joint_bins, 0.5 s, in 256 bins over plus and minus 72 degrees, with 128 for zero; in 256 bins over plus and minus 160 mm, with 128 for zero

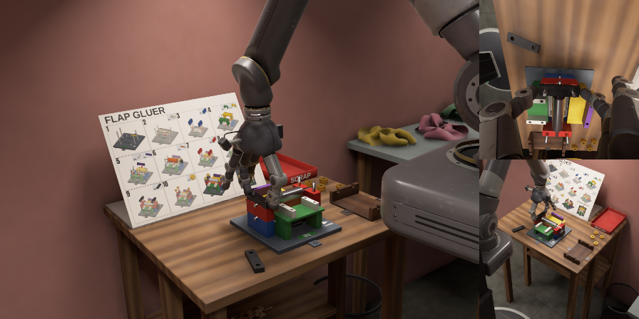R joints -4 35 0 112 -10 38 0, 561 32 109, 0 0 -100, 99 -11 0, 79, tips 0 -51 176, 30 104 173, 0 51 178, -30 99 175. Torso joints 797. Base. Camera -238 735 547, 74 -60 -32, -64 -77 -4

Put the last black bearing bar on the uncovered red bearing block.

134 118 137 131 118 136 98 171 128 119 128 128 141 119 128 136 128 128 145 117 128 128 128 128
